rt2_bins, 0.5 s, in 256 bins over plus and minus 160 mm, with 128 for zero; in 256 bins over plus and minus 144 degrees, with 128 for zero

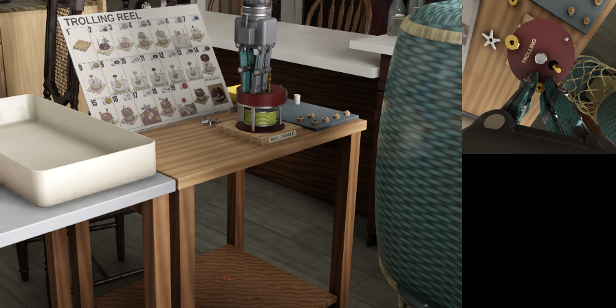R 572 -49 132, 1 0 -100, -99 -11 -1, 16. Camera -363 1101 473, 62 -71 -33, -75 -66 1

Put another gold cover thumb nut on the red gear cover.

0 127 128 128 128 128 160 187
